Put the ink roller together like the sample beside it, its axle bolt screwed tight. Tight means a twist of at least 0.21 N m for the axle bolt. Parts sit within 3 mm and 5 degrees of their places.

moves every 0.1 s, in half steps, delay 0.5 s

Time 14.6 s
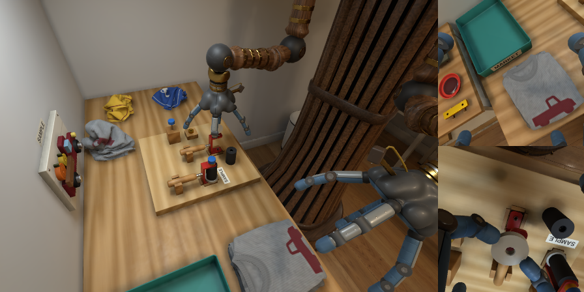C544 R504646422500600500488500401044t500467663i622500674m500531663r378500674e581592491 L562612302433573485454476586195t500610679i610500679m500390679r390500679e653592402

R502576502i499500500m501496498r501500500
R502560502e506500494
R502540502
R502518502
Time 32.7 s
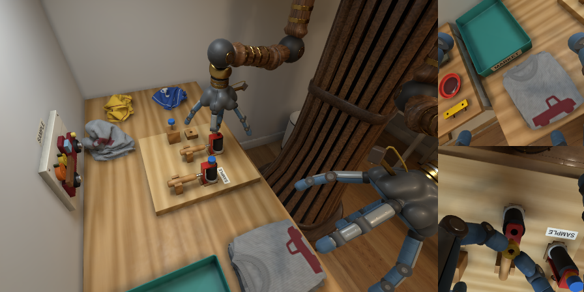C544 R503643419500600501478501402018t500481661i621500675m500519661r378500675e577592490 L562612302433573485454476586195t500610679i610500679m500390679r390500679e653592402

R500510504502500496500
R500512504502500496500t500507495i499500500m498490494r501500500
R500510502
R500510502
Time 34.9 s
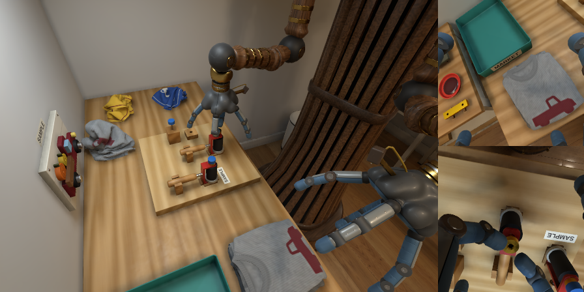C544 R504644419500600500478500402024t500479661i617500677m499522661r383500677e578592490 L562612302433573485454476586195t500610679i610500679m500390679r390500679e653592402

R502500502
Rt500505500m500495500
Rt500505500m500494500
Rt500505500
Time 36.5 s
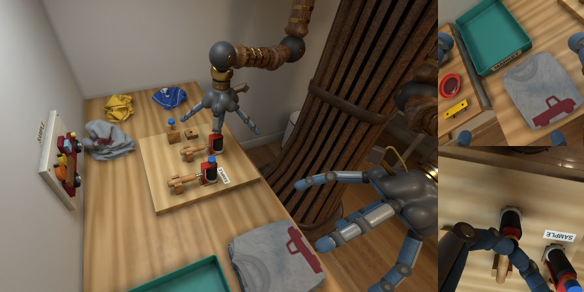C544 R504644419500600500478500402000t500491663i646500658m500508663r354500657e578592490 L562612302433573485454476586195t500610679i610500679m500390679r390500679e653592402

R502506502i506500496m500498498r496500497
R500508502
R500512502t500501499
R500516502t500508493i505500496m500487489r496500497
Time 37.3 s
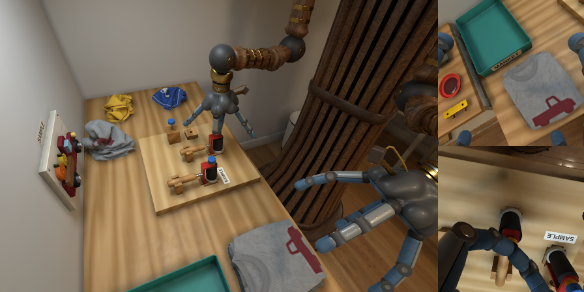C544 R504646419500600500478500402000t500492662i634500667m500507662r365500667e578592491 L562612302433573485454476586195t500610679i610500679m500390679r390500679e653592402

R500526502i497500502m500471473r508500505
R502526502i496500503r508500505
R502526504i496500503r505500503
Ri497500502r505500503
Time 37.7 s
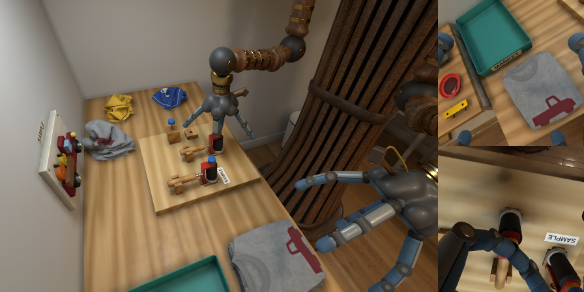C544 R504648419499600500478500402000t500494659i633500668m500506659r365500667e578592491 L562612302433573485454476586195t500610679i610500679m500390679r390500679e653592401

Ri500499500r504500502
Ri501500499
hold
R502522504t500518486i503500498m500472475r501500500
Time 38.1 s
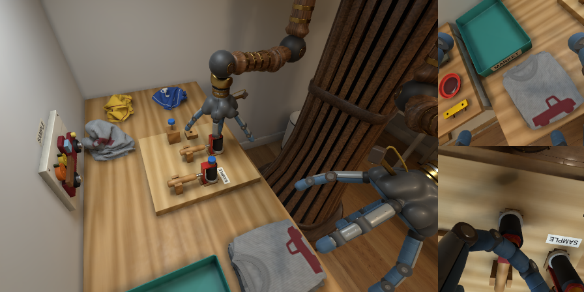C544 R504650419499600500478500402000t500494659i630500671m500506659r374500673e578592491 L562612302433573485454476586195t500610679i610500679m500390679r390500679e653592401

R504504504t500509491i509500494m500482484r494500497
R504478504t500492500i510500493m500504498r484500490
R502446502t500482503i514500489m500520503r482500488
R502424502t500481503i510500492m500522504r486500490
R504432502t500485504i510500492r487500490
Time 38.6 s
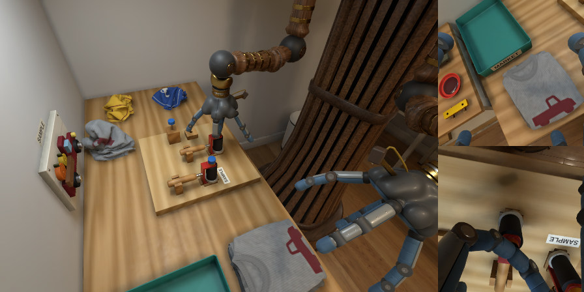C544 R504650419499600500478500402000t500494659i626500673m500506659r379500675e578592491 L562612302433573485454475586195t500610679i610500679m500390679r390500679e653592401

R504450502i507500494
R500472502i506500495
Ri505500496
Ri504500497
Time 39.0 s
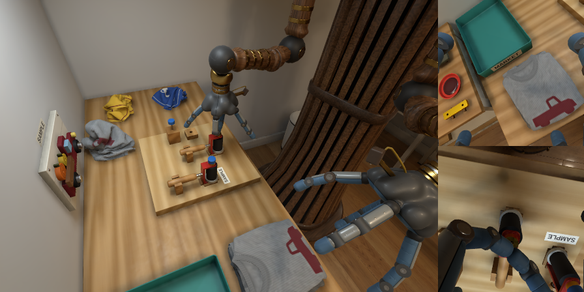C544 R504645419500600500478500402003t500487659i633500668m500510658r367500668e578592491 L561612302433573485454476586195t500610679i610500679m500390679r390500679e653592401

Ri505500496
Ri504500497m500501501
Rt500491507i498500501m500510508r505500504
Rt500466518i486500510m500535518r516500512
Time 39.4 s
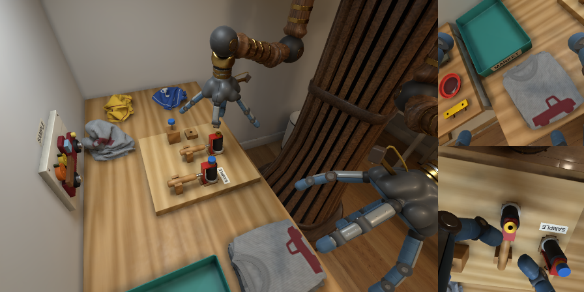C544 R504633419499600500478500402036t500472663i638500664m500527663r355500658e576592489 L562612302433573485454476586195t500610679i610500679m500390679r390500679e653592402

Rt500440518i474500516m500559518r528500517
Rt500434509i471500516m500569509r530500517
Rt500454499i478500510m500550499r522500510
Rt500474496m500528495r512500505
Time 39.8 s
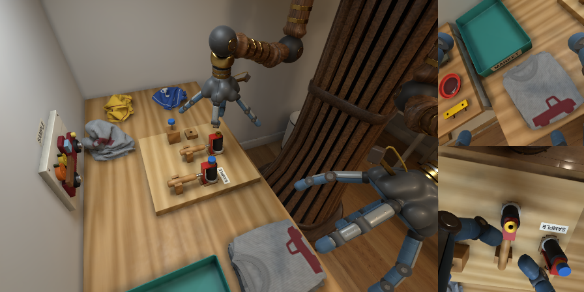C544 R504633419500600500478500402037t500472663i643500660m500528663r354500658e576592489 L561612302433573485454476586195t500610679i610500679m500390679r390500679e653592402

Rm500511497
hold
hold
R490498506500488500500t500509500i494500500m500494500r506500500
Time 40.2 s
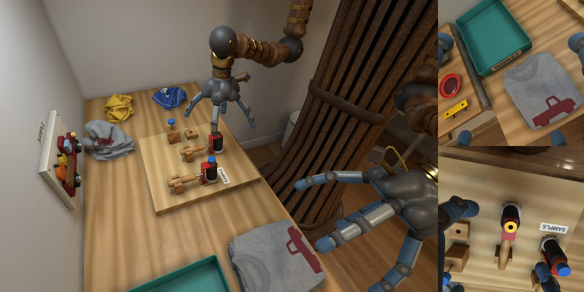C544 R504633419500600500478500402146t500416683i621500674m500581684r379500674e576592489 L562612302433573485454476586195t500610679i610500679m500390679r390500679e653592402

R478498509500472500500t500512500i488500500m500488500r512500500
R464500513500456500500t500511500i488500500r512500500
R453500516500444500500t500508500i488500500m500490500r511500500
R445498518500438500500t500505500i488500500m500489500r511500500
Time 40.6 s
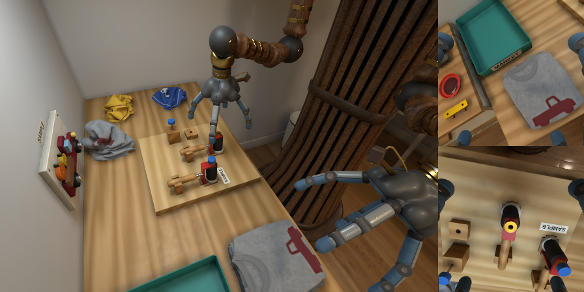C544 R504633419500600500478500402196t500390679i610500678m500610679r390500679e576592489 L562612302433573485454476586195t500610679i610500679m500390679r390500679e653592402

R443498520500434500500t500505500i488500500m500489500r512500500
R443500520498432502500t500505499i488500500m500489499r511500500
R443500520498430502500t500507500i488500500m500489500r512500500
R443498522500432502500t500508500i488500500m500489500r512500500
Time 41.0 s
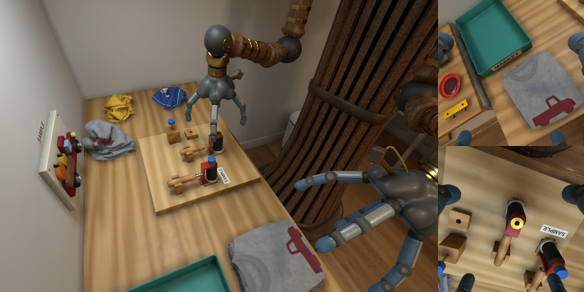C544 R499633420500600500499500400179t500401679i599500679m500599679r401500679e573592488 L562612302433573485454476586195t500610679i610500679m500390679r390500679e653592402

R443496520502432502500t500508500i488500500m500488500r512500500
R441498520500432502500t500509500i488500500m500488500r512500500
R441500518500432500500t500509500i488500500m500488500r512500500e454490498
R443500520500430502500t500509500i488500500m500488500r512500500e452490502
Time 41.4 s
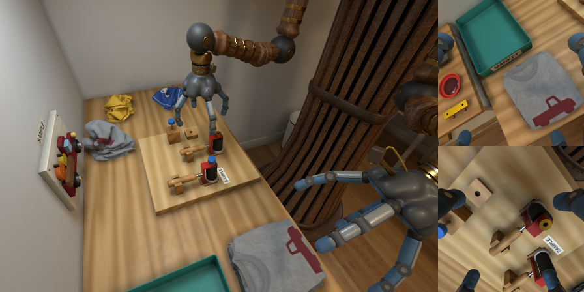C544 R486634424500600499548499412159t500408679i585500679m500587679r414500679e566591486 L561612302433573485454476586195t500610679i610500679m500390679r390500679e653592402

R443502520500432502500t500509500i488500500m500488500r512500500
R451506516500440502500t500510500i488500500m500488500r512500500
R457510514500450502500t500511500i488500500m500488500r512500500
R472518511500464502500t500512500i488500500m500488500r512500500
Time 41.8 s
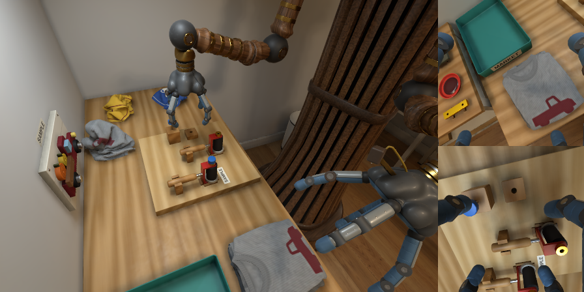C544 R473633428500600500586500450136t500418679i571500679m500574679r428500679e558590484 L561612302433573485454476586195t500610679i610500679m500390679r390500679e653592402

R484518507500478502500t500512500i488500500m500488500r512500500
R496512504t500512500i488500500m500488500r512500500
R500502502t500513500i488500500m500488500r513500500
R502498500500500500500t500513500i488500500m500487500r512500500
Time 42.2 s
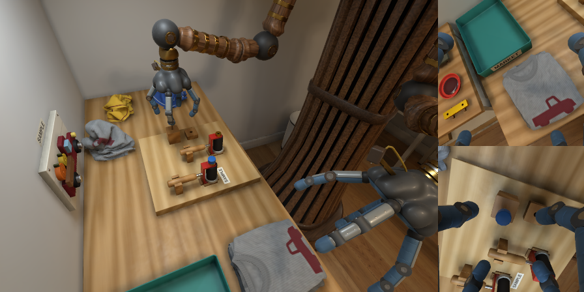C544 R460635432500600500600500499111t500430679i557500679m500560679r442500679e548587484 L561612302433573485454476586195t500610679i610500679m500390679r390500679e654592402

Rt500513500i495500500m500489500r506500500
Rt500513500i495500500m500494500r505500500
Rt500504499i498500499m500498499r503500499
Rt500509496i485500494m500485494r516500494
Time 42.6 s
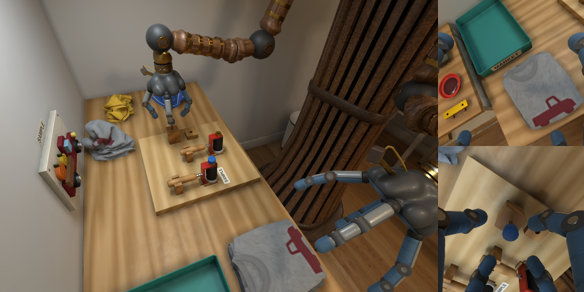C544 R456638434500600500598500518082t500445679i543500679m500546679r456500679e545587484 L561612302433573485454476586195t500610679i610500679m500390679r390500679e654592402

Rt500503500i499500500m500499500r501500500
R502504502
R502516502t500501502
R502524502498500502500t500505498i494500497m500494497r506500497
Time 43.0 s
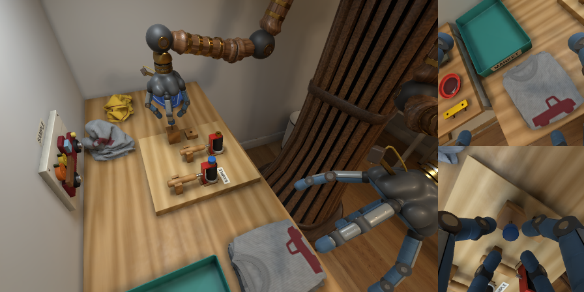C544 R456638434500600500598500518053t500461679i534500679m500533679r466500679e545587484 L561612302433573485454476586195t500610679i610500679m500390679r390500679e654592402

R502526502t500502500i501500500m500501500r499500500
R502524502
R502520500
R502516500
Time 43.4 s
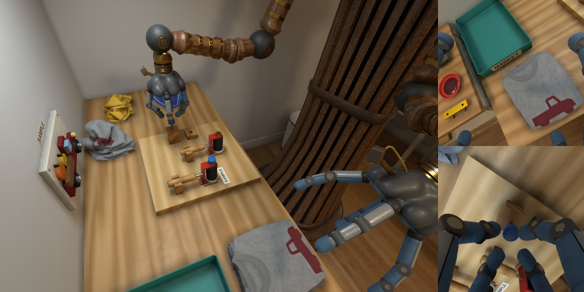C544 R456639434500600500598500518043t500467678i529500678m500529678r472500678e545587484 L561612302433573485454476586195t500610679i610500679m500390679r390500679e654592402

hold
hold
hold
hold
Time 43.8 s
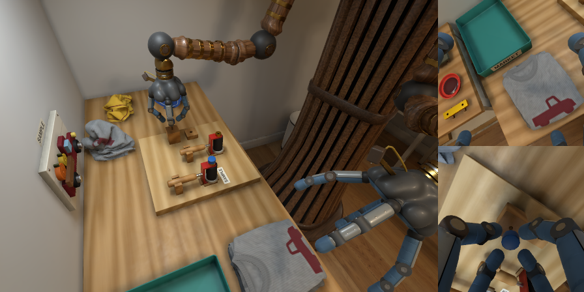C544 R456645434500600499598500518041t500469678i529500678m500529678r471500678e546587485 L561612302433573485454476586195t500610679i610500679m500390679r390500679e654592402

hold
Rt500502500i499500500m500499500r502500500
Rt500508500i493500500m500493500r507500500
Rt500512500i489500500m500489500r512500500
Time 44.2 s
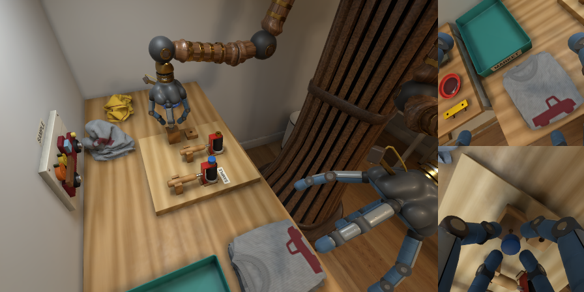C544 R456647434499600499598501518043t500469679i531500678m500531678r469500679e547587485 L561612302433573485454476586195t500610679i610500679m500390679r390500679e654592402

Rt500512500i489500500m500488500r512500500
Rt500506500i488500500m500488500r511500500
Rt500500499i498500500m500500499r501500500
Rt500506496i494500496m500493495r508500495
Rt500512493i487500491m500486491r515501490
R502498502
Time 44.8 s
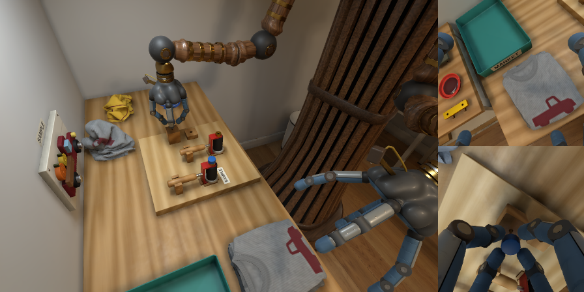C544 R456647434499600499598501518028t500477679i524500679m500525679r476500679e547587485 L561612302433573485454476586195t500610679i610500679m500390679r390500679e654592402

R502480502t500510495
R502460502t500509496r513500493
R502444500
R502436500i486500492m500485492r514500492
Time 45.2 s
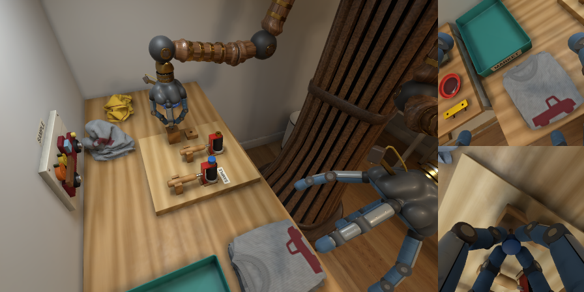C544 R456647434499600499598501518023t500479679i522500679m500522679r479500679e547587485 L561612302433573485454476586195t500610679i610500679m500390679r390500679e654592402

R502432500t500511494i485500491m500483491r516500491
R502432502t500512493i483500490m500481490r518500490
R504450500500498498500t500513493i482500490r519500489
R508476500
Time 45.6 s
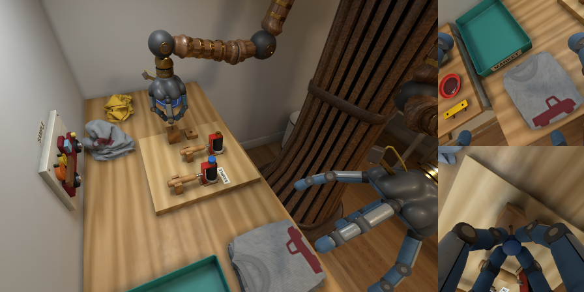C544 R456641434499600499598501518022t500480679i521500678m500522679r479500679e547587485 L561612302433573485454476586195t500610679i610500679m500390679r390500679e654592402

R510488500502496500500
R510490498
R508490498500496500500
R508488498
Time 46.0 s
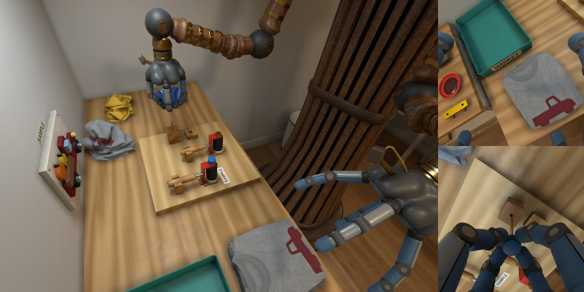C544 R456626434499600499598501519022t500481678i521500678m500522679r480500679e544586484 L561612302433573485454476586195t500610679i610500679m500390679r390500679e654592402

R508488498500498498500
R504486496500496500500e486496511
R504484496e477494529
R508488500500498500500e475494539
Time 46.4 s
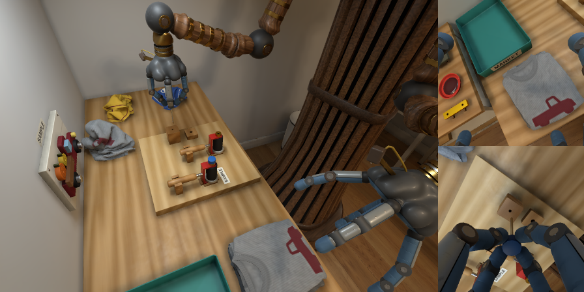C544 R458624433499600500598501521022t500481678i521500678m500522679r480500679e544586484 L561612302433573485454476586195t500610679i610500679m500390679r390500679e654592402

R514492501498494498500e474492543
R522492497498490498500e476492547
R528494495500490498500e480492541
R528494495500488500500e485494533
